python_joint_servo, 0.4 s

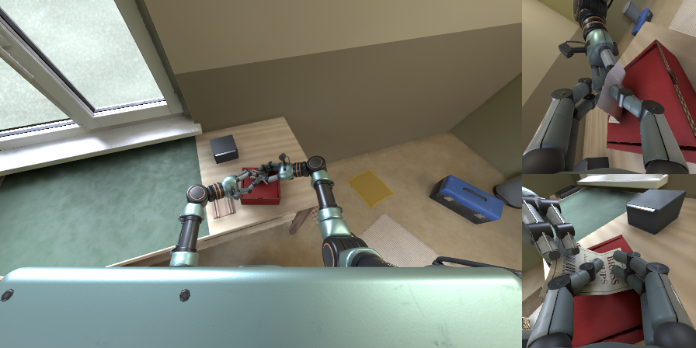R joints 15 -3 72 64 -80 15, 535 3 97, 14 91 -40, 94 -25 -22, 12, tips 0 -17 146, 12 14 147, -12 10 145. L joints -7 -4 97 71 -63 -57, 486 22 131, 45 -86 -24, -49 -1 -87, 3, tips 0 9 145, 12 -14 148, -12 -9 146. Torso joints 749. Base. Head 0 57. Camera 127 7 737, 54 0 -84, 0 -100 0
right.servo_j([0.268, -0.055, 1.250, 1.115, -1.389, 0.257])
right.gripper.move(0.012)
right.move_thumb(0.000, -0.017, 0.146)
right.move_index(0.012, 0.014, 0.147)
right.move_middle(-0.012, 0.010, 0.145)
left.servo_j([-0.126, -0.062, 1.702, 1.233, -1.107, -0.994])
left.gripper.move(0.003)
left.move_thumb(0.000, 0.009, 0.145)
left.move_index(0.012, -0.014, 0.148)
left.move_middle(-0.012, -0.009, 0.146)
torso.move(0.749)
base.move(0.000, 0.000, 0.000)
head.move(0.001, 1.001)

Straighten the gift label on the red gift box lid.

right.servo_j([0.268, -0.056, 1.235, 1.106, -1.381, 0.251])
right.gripper.move(0.020)
right.move_thumb(0.000, -0.017, 0.145)
right.move_middle(-0.012, 0.029, 0.151)
left.servo_j([-0.130, -0.070, 1.706, 1.228, -1.109, -0.994])
left.gripper.move(0.019)
left.move_thumb(0.000, 0.021, 0.146)
left.move_index(0.012, -0.016, 0.147)
left.move_middle(-0.012, -0.016, 0.146)
